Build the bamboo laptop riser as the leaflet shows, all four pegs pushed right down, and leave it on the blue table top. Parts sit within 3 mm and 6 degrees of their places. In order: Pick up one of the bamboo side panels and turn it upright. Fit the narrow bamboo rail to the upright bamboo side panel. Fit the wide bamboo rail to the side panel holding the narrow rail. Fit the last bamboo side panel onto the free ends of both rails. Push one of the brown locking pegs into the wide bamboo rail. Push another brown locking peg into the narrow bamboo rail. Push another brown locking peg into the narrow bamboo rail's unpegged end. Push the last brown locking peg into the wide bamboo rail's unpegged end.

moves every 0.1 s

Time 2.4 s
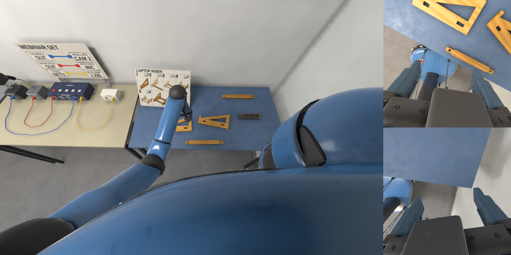C562 R645693340500600500595500531094e581640293 L480673351500600500595500531094e456638279

hold
R500502500 L500502500
R500508500e500508500 L500508500e500508500
R500516500e500517500 L500516500e500517500
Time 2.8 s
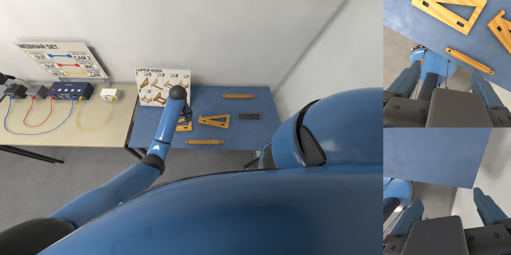C562 R645694341500600500595500531094e581639293 L480673352500600500595500531094e456637279

R500522500e500522500 L500522500e500522499
R500526500e500522500 L500526500e499522499
R500524500e500521500 L500524500e500521499
R500520500e500520500 L500520500e500520500
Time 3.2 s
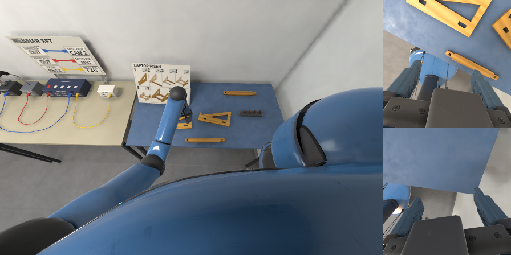C562 R645695340500600500595500531094e581640293 L480675351500600500595500531094e456638279

R500518500e500520500 L500518500e500520500
R500519499e500520500 L500519499e500520500
R500519499e500520500 L500519500e500520500
R500516500e500520500 L500516500e500519501
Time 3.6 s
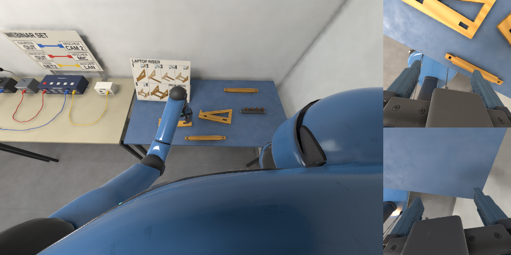C562 R645695340500600500595500531094e581640293 L480675352500600500595500531094e456638279

R500508500e500515500 L500508500e500514501
hold
hold
hold
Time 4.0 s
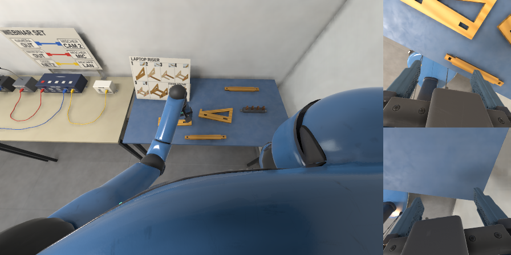C562 R645693340500600500595500531094e581640293 L480673352500600500595500531094e456638279

L499501499
R499501500500500500460
R495500502500500500460
R487500504500501500460 L500501500
